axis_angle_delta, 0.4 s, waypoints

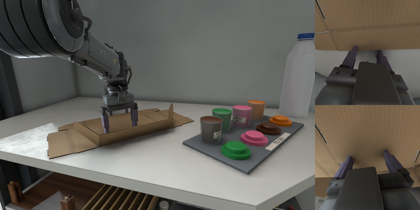R 184 29 15, 0 0 -100, 99 13 0, 94. L 217 229 16, 6 2 -100, -99 13 -6, 60. Base. Camera 70 -589 265, 37 89 -27, 92 -39 -3

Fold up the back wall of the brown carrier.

right position: -0.4 0.0 -1.0; rotation: 0.80 0.60 -0.05 0.4
left position: 0.2 -1.7 2.7; rotation: -0.96 -0.17 0.24 1.8; gripper: 6.0
base: 0.0 0.0 0.0
